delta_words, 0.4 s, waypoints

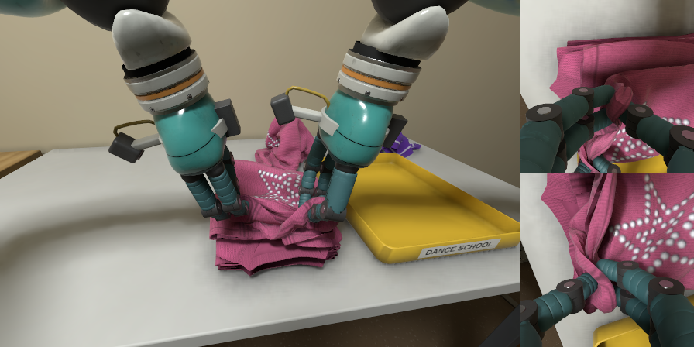R 71 173 232, -18 97 16, 6 -16 99, 0, tips 0 -15 143, 12 -2 146, -12 0 145. L -35 171 231, 25 94 24, -6 -23 97, 0, tips 0 13 145, 12 -1 146, -12 -1 147. Base. Head -9 29. Camera 264, 0 48 88, 100 0 0

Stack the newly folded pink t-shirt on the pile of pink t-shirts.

R right 1 down 4 near 3 tipnear 2 cw 1t500524488i500479487m500482488 L right 1 down 4 near 2 tipnear 2 cw 1t500471483i500522486m500524485 B500500500
